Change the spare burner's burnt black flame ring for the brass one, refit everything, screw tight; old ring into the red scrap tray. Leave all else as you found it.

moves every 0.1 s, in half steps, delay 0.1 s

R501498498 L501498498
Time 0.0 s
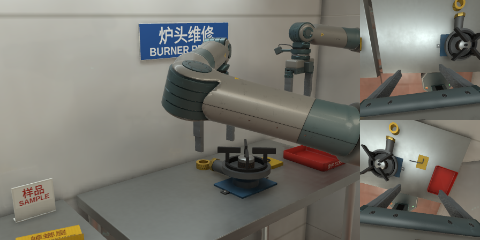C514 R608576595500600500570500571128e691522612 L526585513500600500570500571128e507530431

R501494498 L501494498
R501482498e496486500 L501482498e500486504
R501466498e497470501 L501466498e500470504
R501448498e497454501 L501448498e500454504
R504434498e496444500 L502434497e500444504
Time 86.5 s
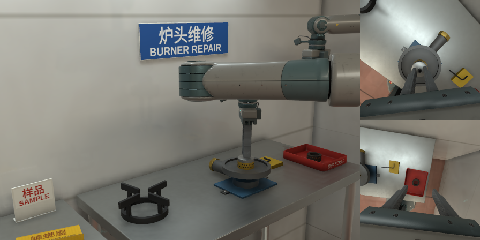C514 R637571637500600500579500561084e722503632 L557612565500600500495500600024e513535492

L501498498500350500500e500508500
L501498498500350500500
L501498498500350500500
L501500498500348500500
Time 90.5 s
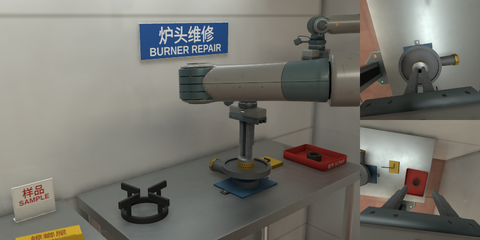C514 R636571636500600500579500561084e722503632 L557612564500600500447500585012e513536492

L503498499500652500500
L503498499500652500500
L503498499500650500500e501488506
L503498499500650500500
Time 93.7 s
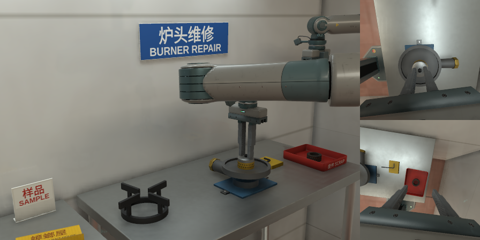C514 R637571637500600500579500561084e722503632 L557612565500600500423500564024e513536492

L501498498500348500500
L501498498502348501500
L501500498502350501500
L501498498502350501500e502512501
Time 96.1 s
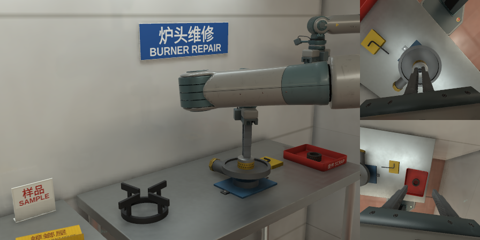C514 R636571636500600500579500561084e722503632 L557612564500600499481500402012e514540492

L500498500502650501500
L500498500500650500500
L500498500500650500500
L500498500501652498500e501490503
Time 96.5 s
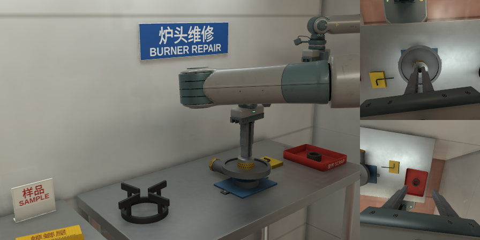C514 R637571636500600500579500561084e722503632 L557612564500600499415499447012e514539492

L500498500501652498500
L500498500501652498500
L502498501503652499500
L502498501501650498500e501490506
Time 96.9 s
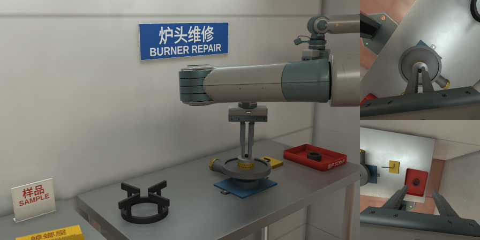C514 R637570636500600500579500561084e722502632 L557612564500600499402500518012e514537492

L502498501501650498500
L502498501501650498500
L502498501501652498500
L502498501501652498500e501490503
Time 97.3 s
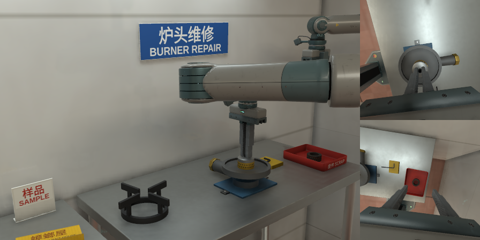C514 R637571636500600500579500561084e722503632 L557612564500600499446500584012e513536492

L503498499501652498500
L503498499502652501500
L503498499502650501500
L503498499500650500500
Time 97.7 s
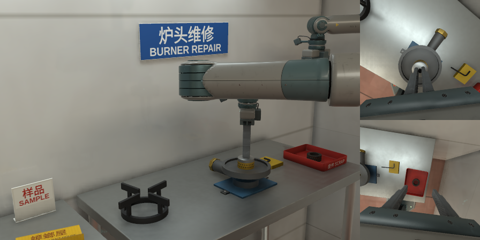C514 R636571637500600500579500561084e722503632 L557612564500600500527500596012e513534492

L503498499501650498500e501490503
L503498499501652498500
L503498499500652500500
L501498498500652500500
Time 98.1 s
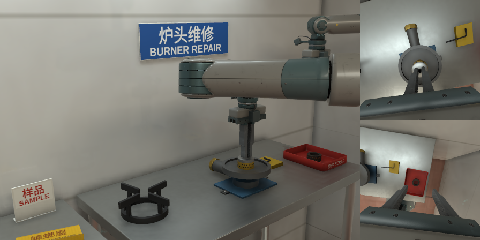C514 R637571636500600500579500561084e722503632 L557612565500600500589500545012e513533492

L501498498500644500500
L501498498500604500500
L501498498500560500500
hold
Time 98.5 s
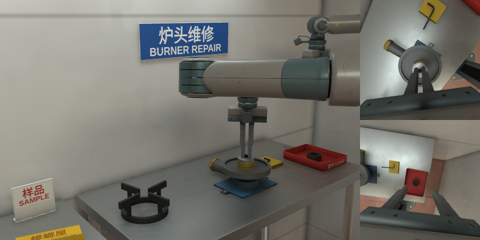C514 R637571637500600500579500561084e722503632 L557613565500600500597500476012e513533492

hold
hold
hold
L501498498500476500513
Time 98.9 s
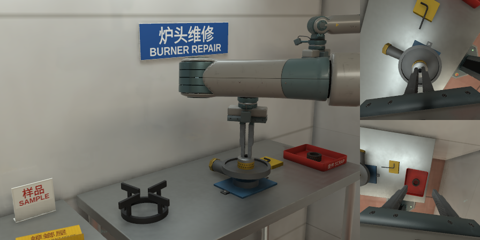C514 R637571637500600500579500561084e722503632 L557613565500600500595500470012e513533493

L501498498500450500500
L501500498500412500500e501500503
L501500498500384500500
L501498498500364500500
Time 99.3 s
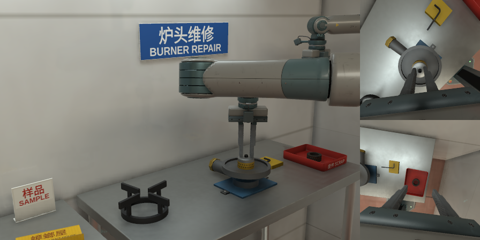C514 R637571637500600500579500561084e722503632 L557613565500600500600500508025e513533493

L501498498500354500500
L501498498500350500500
L499498497500350500500
L499498497500350500500e500504500
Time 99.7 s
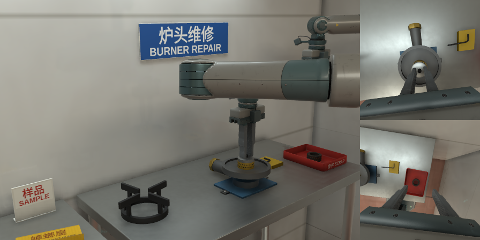C514 R637571637500600500579500561084e722503632 L557612565500600500571500571025e513534493

L499500497502350501500
L501500498502348501500
L502500497500348500500
L501498498500348500500
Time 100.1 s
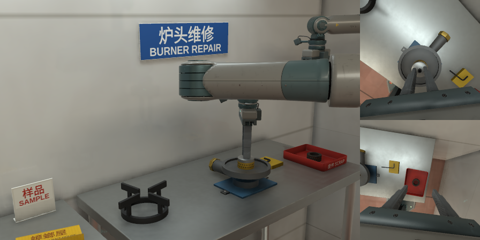C514 R637571637500600500579500561084e722503632 L557613565500600500495500600025e513534492

L501498498500350500500
L501498498500350500500e502506504
L501498498502350501500
L501498498502348501500
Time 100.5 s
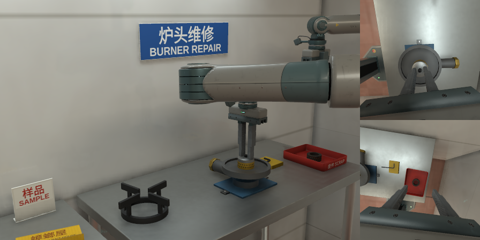C514 R637571637500600500579500561084e722503632 L557613565500600500423500564025e513536492

L499498497500356500500
L499498497500394500500
hold
hold
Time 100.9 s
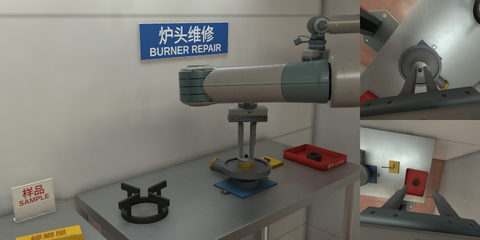C514 R637571637500600500579500561084e722503632 L557613565500600500400500498025e513538492

hold
hold
hold
L501498498500522500475
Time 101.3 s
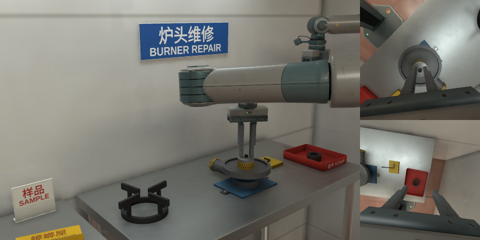C514 R637571637500600500579500561084e722503632 L557613565500600500400500492025e513538492

L501500498500550500500
L501498498500584500500e501494503
L501498498500612500500
L501500498500628500500
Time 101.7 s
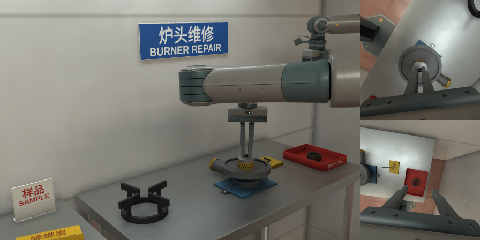C514 R637570636500600500579500561084e722503632 L557613565500600500402500521012e514537492

L501500498500636500500
L501500498500640500500e501490506
L501500498500642500500
L501500498500642500500
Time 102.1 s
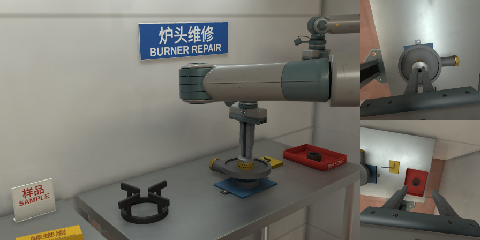C514 R637571636500600500579500561084e722503632 L557613565500600500450500587012e513536492

L501498498500642500500
L500498500500642500500
L500500500500642500500e501490503
L500500500500640500500
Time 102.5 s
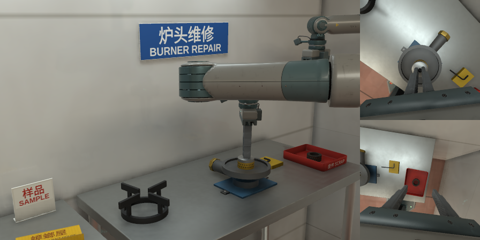C514 R637571636500600500579500561084e722503632 L557613564500600500517500599012e513535492

L500500500500640500500
L500498500500640500500
L500498500500642500500
L500498500500642500500
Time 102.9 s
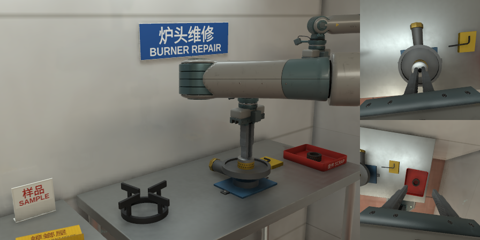C514 R636571636500600500579500561084e722503632 L557613564500600500581500559012e513533492

L502498501500634500500e501494503
L503498499500600500500
hold
hold
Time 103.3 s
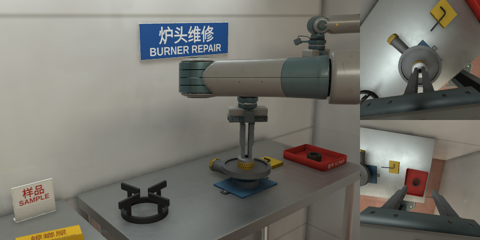C514 R636571637500600500579500561084e722502632 L557613565500600500600500494012e513532493

L501500498
hold
hold
L501498498500502500510
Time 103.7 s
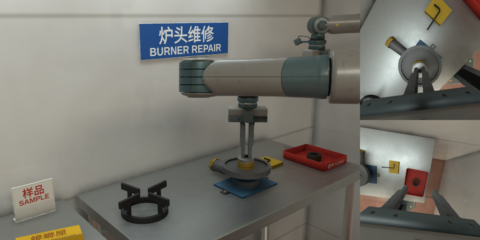C514 R637571636500600500579500561084e722502632 L557613565500600500600500491012e514532493

L501498498500502500505
hold
hold
L501496498
L501480498
